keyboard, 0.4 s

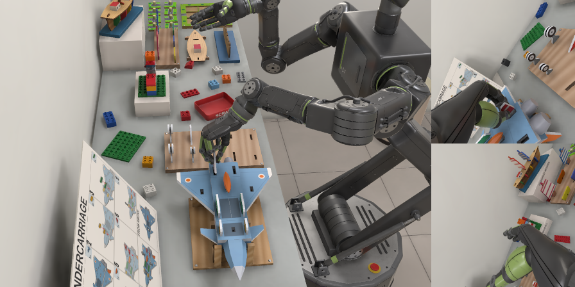R -17 737 1481, -60 -2 -80, -74 40 54, 96, tips 15 -12 123, 21 106 124, 4 106 125, -13 107 122, -28 104 102. L 12 945 1046, -2 95 -32, 100 4 3, 1, tips 15 -40 125, 23 -56 125, 7 -55 126, -10 -42 56, -22 -42 51. Base. Camera 1081, 1 65 76, 100 -2 0

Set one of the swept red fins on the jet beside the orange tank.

L> f6 e1 x1
